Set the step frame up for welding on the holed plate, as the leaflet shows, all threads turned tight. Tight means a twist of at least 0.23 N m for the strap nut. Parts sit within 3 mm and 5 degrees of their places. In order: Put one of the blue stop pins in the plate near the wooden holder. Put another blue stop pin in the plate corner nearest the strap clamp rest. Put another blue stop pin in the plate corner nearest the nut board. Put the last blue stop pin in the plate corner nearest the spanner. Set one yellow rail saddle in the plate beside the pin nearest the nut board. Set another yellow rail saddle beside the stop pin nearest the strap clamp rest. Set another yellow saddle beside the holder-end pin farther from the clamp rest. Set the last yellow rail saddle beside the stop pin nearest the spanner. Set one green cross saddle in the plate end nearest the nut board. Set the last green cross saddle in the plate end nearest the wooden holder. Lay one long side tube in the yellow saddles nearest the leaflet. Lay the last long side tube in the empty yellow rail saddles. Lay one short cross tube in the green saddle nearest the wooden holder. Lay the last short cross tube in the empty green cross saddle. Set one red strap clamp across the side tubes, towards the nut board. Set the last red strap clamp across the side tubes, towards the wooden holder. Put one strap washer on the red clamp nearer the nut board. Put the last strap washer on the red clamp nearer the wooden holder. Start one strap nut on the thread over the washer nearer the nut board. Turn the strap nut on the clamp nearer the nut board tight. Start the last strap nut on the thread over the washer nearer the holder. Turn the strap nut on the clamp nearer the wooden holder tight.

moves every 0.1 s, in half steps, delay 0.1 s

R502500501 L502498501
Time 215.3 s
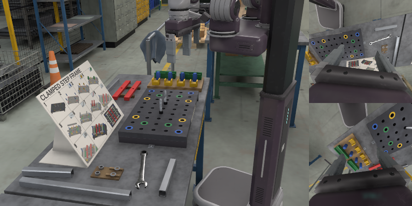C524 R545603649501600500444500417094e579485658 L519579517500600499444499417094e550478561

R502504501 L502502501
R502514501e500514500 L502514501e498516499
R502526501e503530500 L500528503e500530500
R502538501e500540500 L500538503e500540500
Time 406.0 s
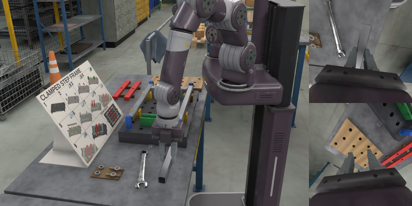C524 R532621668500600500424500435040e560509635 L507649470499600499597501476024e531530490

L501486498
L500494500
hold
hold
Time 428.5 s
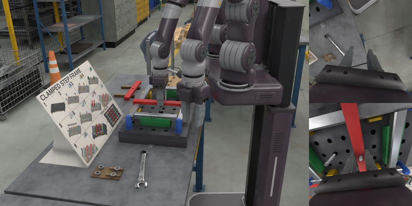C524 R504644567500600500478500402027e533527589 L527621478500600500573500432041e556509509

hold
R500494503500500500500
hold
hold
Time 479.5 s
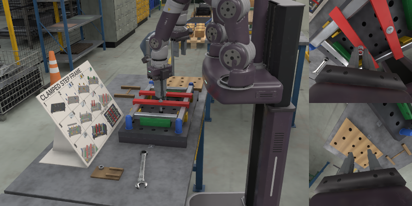C524 R531621668500600500424500435041e558508636 L502634567499600500585500553016e536520546

L501508498
L501508498
L501508498
L501508498
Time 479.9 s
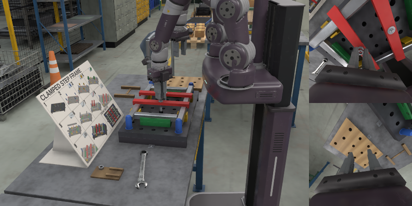C524 R531621668500600500424500435041e558508636 L502636567500600500585500553016e535521547

L501506498
L501506498
L501504498
hold
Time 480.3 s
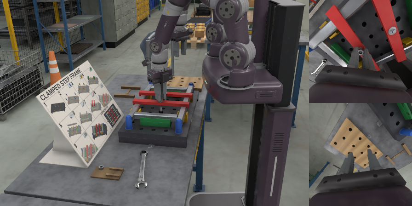C524 R531621668500600500424500435041e558508636 L502637567499600500585500553016e534522547

hold
L501504498500544500500
L501506498500588500500
L501506498500604500500
L501506498500606500500
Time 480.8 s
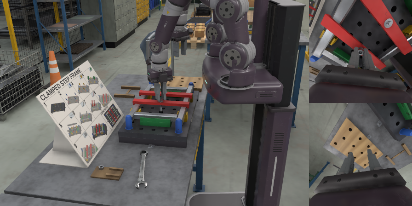C524 R531621668500600500424500435041e558508636 L502637567499600500597501524016e534522548

L501506498500608500500
L501506498500608500500
L501506498500606500500
L501506498500606500500
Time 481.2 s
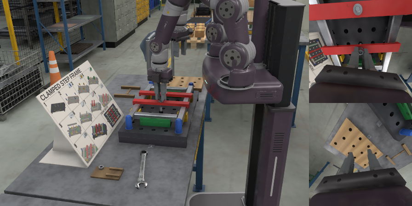C524 R531621668500600500424500435041e558508636 L502638567499600500584501447016e534522548

L501506498500606500500
L501506498500608500500
L501506498500606500500
L501506498500606500500
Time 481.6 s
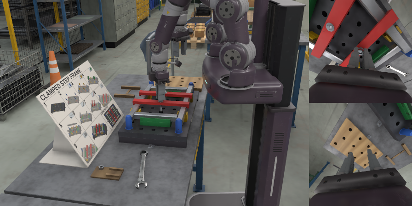C524 R531621668500600500424500435041e558508636 L502638567499600500520500402016e534522548

L501506498500608500500
L501506498500608500500
L501506498500608500500
L501506498500606500500
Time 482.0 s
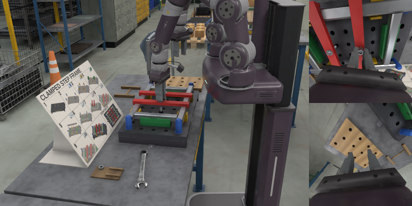C524 R531621668500600500424500435041e558508636 L502638567499600500444500417016e534522548

L501506498500606500500
L501506498500606500500
L501506498500606500500
L501506498500606500500
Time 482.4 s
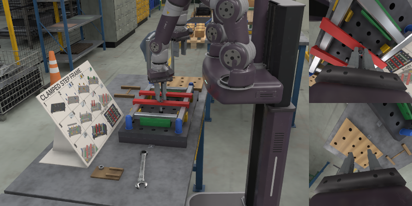C524 R531621668500600500424500435041e558508636 L502638567499600500401499483016e534522548

L501506498500606500500
L501506498500606500500
L501506498500606500500
L501506498500608500500
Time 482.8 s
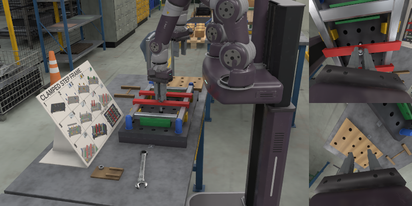C524 R531621668500600500424500435041e558508636 L502638567499600500419499559016e534522548

L501506498500608500500
L501506498500606500500
L501506498500606500500
L501506498500600500500
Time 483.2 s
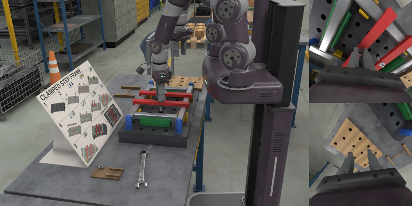C524 R531621668500600500424500435041e558508636 L502638567499600500486500599016e534522548

L501506498500564500500
hold
hold
hold
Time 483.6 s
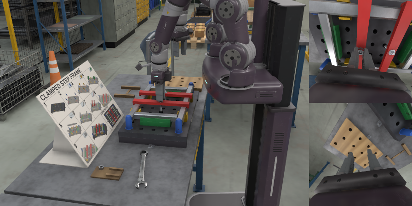C524 R531621668500600500424500435041e558508636 L502638567499600500533500594016e534522548

L501500498
hold
hold
hold
L501498498
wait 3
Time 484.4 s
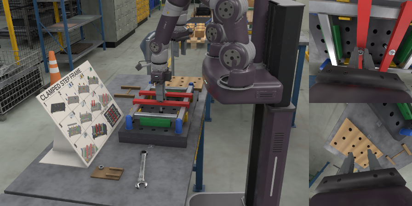C524 R531621668500600500424500435041e558508636 L502638567499600500533500594016e534522548

L501498498500500500511
hold
hold
hold
L501500498500490500500
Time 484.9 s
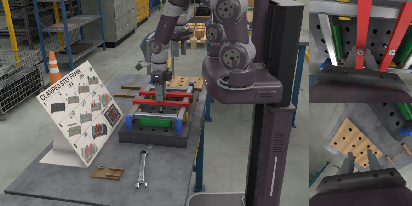C524 R531621668500600500424500435041e558508636 L502638567499600500533500594027e534522548

L501504498502452501500
L501504498502414501500
L501502498500396500500
L502500497500394500500
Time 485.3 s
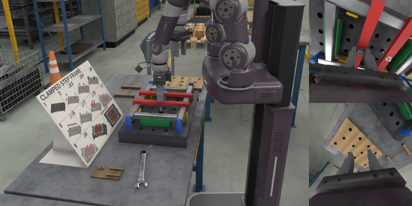C524 R531621668500600500424500435041e558508636 L502638567499600501499499600027e534522548

L501500498500394500500
L501498498500394500500
L501498498500394500500
L501498498500394500500
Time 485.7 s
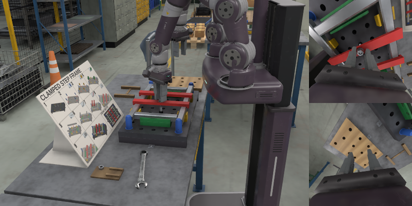C524 R531621668500600500424500435041e558508636 L502638567499600500427499569027e533522548

L501500498500394500500
L501500498500394500500
L501498498501394498500
L501498498503394500500
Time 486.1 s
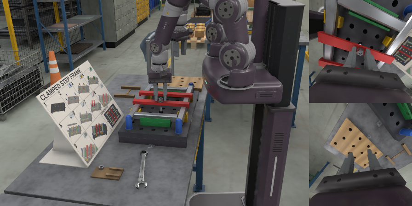C524 R531621668500600500424500435041e558508636 L502639567499600500400499495027e533522548

L501498498500394500500
L501498498500394500500
L501500498500394500500
L501500498500394500500
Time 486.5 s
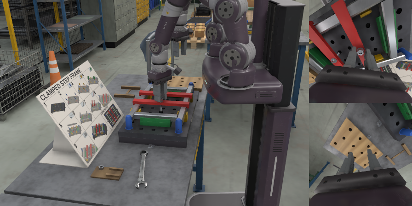C524 R531621668500600500424500435041e558508636 L502638567499600500435500424027e533522548

L501498498500394500500
L501498498500396500500
L501498498502394501500
L501498498502394501500
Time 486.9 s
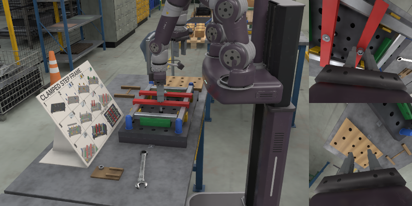C524 R531621668500600500424500435041e558508636 L502638567499600500499500400027e533522548

L504498498500394500500
L503500500500394500500
L501500498500394500500
L501498498502394501500
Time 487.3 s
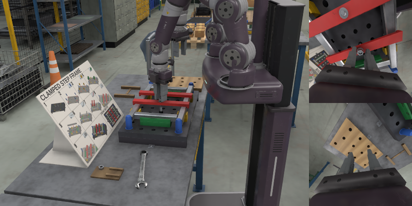C524 R531621668500600500424500435041e558508636 L502638567499600500578501438027e534522548

L501498498502394501500
L501498498500404500500
L501498498500444500500
L501500498500482500500
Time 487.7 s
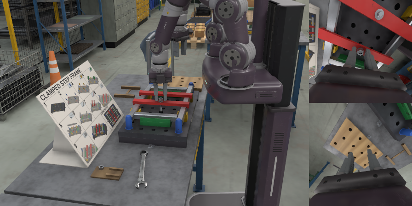C524 R531621668500600500424500435041e558508636 L502638567499600500599501510027e534522548

hold
L501498498500500500486
L501498498
hold
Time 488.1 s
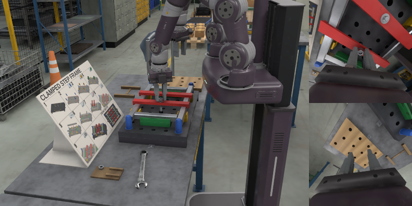C524 R531621668500600500424500435041e558508636 L502638567499600500598501519016e533522548

hold
L501498498502510501492
L501498498502550501492
L501498498500588500492
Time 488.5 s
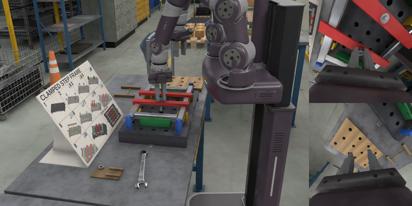C524 R531621668500600500424500435041e558508636 L502638567499600500599501516016e533522548

L501498498500604500500
L501498498500604500500
L501498498500606500500
L501498498500608500500
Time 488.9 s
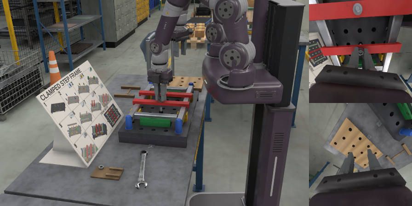C524 R531621668500600500424500435041e558508636 L502638567499600500584501446016e533522548

L501498498500606500500
L501498498500606500500
L501498498500606500500
L501498498500606500500
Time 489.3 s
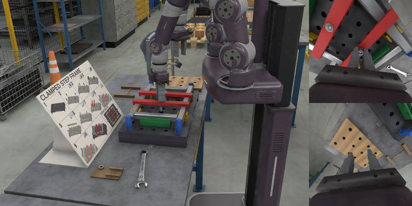C524 R531621668500600500424500435041e558508636 L502638567499600500519501402016e533522548

L501498498500606500500
L501498498500606500500
L501498498500604500500
L501498498500606500500
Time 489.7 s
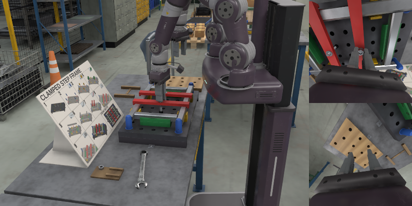C524 R531621668500600500424500435041e558508636 L502638567500600500451500413016e533522548

L501498498500606500500
L501498498500606500500
L501498498502606501500
L501498498502606501500
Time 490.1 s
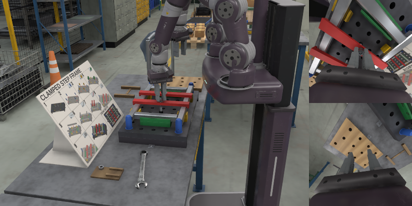C524 R531621668500600500424500435041e558508636 L502638567500600500403500474016e533522548

L501498498499606502500
L501498498499608502500
L501498498500606500500
L501498498500604500500
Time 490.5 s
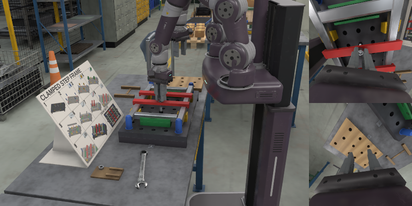C524 R531621668500600500424500435041e558508636 L502639567499600500421499561016e533522548

L501498498502606501500
L501498498500606500500
L501498498500606500500
L501498498502596501500
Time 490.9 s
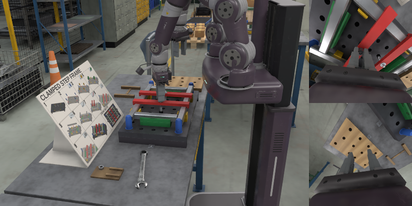C524 R531621668500600500424500435041e558508636 L502639567499600500489500599016e533522548

L501498498500556500500
L501498498500518500500
hold
hold
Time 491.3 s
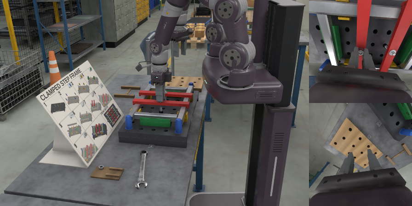C524 R531621668500600500424500435041e558508636 L502639567499600500534500594016e533522548

L501498498500500500511
hold
hold
hold
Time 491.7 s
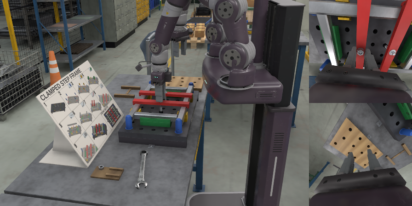C524 R531621668500600500424500435041e558508636 L502639567499600500534500594027e533522548

L501500498500490500500
L501500498500450500500
L501498498502412501500
L501498498502398501500
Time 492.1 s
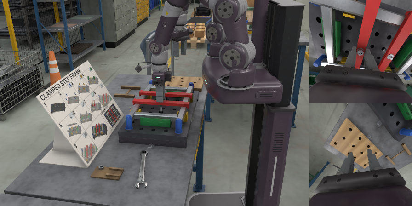C524 R531621668500600500424500435041e558508636 L502639567499600500509500600027e533522548

L502498497500394500500
L502500497500394500500
L501500498500394500500
L501498498500394500500
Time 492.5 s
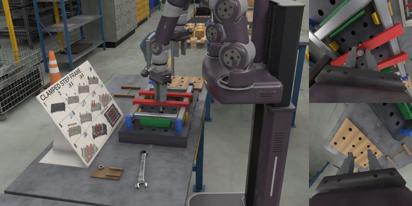C524 R531621668500600500424500435041e558508636 L502639567499600500435499576027e533522548

L501498498500394500500
L501498498501394498500
L501500498501394498500
L501500498500394500500
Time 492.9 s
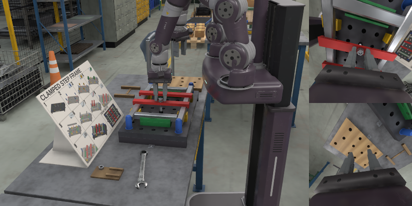C524 R531621668500600500424500435041e558508636 L502639567499600500400499505027e533522548

L501498498500394500500
L503498500500394500500
L501498498500394500500
L501498498500394500500
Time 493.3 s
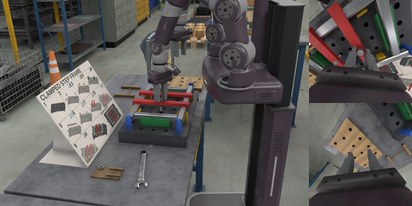C524 R531621668500600500424500435041e558508636 L502639567499600500427499432027e533522548

L501500498500394500500
L501500498502394501500
L501498498502394501500
L501498498500394500500
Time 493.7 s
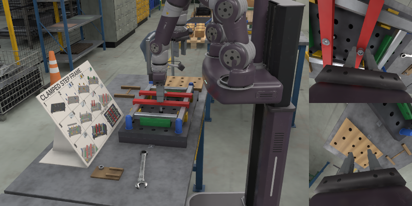C524 R531621668500600500424500435041e558508636 L502639567499600500499500400027e533522548

L501498498501396498500
L501500498502394501500
L501500498500394500500
L501498498500394500500
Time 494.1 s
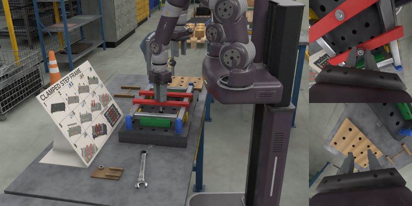C524 R531621668500600500424500435041e558508636 L502639567499600500571501430027e533522548

L501498498500394500500
L501498498502396501500
L501498498502404501500
L502500497500442500500
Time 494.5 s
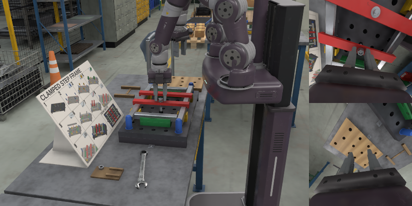C524 R531621668500600500424500435041e558508636 L502638567499600500600501501027e533522548

L502500497500480500500
hold
L501498498500502500486
hold
